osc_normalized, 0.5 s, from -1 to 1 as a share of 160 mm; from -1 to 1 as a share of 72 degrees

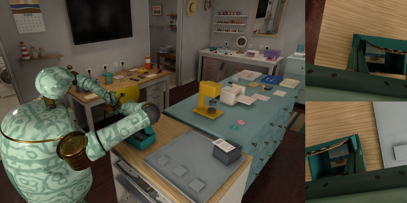R 546 -42 160, 52 1 -86, 3 -100 0, 2. L 537 153 163, 52 0 -85, -3 -100 -2, 2. Base. Camera -107 -844 844, 60 67 -44, 73 -68 -3

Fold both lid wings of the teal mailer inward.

[-0.149, 0.009, -0.179, 0.021, -0.255, -0.044, 1.00, -0.155, -0.022, -0.178, -0.029, -0.248, 0.043, 1.00, 0.000, 0.000, 0.000]
